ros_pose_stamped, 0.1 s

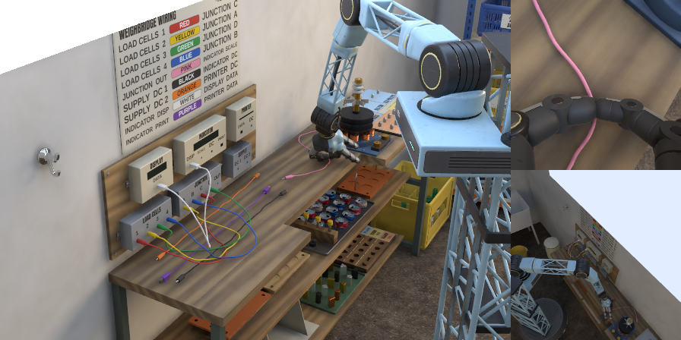R 280 -773 813, -12 -55 -83, -98 -5 18, 0, tips 0 -11 157, 30 108 171, 0 6 161, -30 102 174. Base. Camera 536 1766 2041, 1 -89 -45, -100 -1 1
pose: {position: {x: 0.2798, y: -0.7735, z: 0.8128}, orientation: {x: 0.710, y: -0.639, z: 0.145, w: 0.257}}
gripper: {position: 0.0000}
thumb: {thumb_x: 0.0000, thumb_y: -0.0109, thumb_z: 0.1574}
index: {index_x: 0.0303, index_y: 0.1075, index_z: 0.1707}
middle: {middle_x: 0.0000, middle_y: 0.0064, middle_z: 0.1607}
ring: {ring_x: -0.0303, ring_y: 0.1019, ring_z: 0.1740}
base: {forward: 0.0000, left: 0.0000, turn_left: 0.000}

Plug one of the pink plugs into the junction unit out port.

pose: {position: {x: 0.2501, y: -0.7562, z: 0.8125}, orientation: {x: 0.732, y: -0.615, z: 0.156, w: 0.249}}
thumb: {thumb_x: 0.0000, thumb_y: -0.0040, thumb_z: 0.1529}
index: {index_x: 0.0303, index_y: 0.1082, index_z: 0.1698}
middle: {middle_x: 0.0000, middle_y: -0.0076, middle_z: 0.1519}
ring: {ring_x: -0.0303, ring_y: 0.1076, ring_z: 0.1699}
base: {forward: 0.0001, left: 0.0000, turn_left: 0.000}
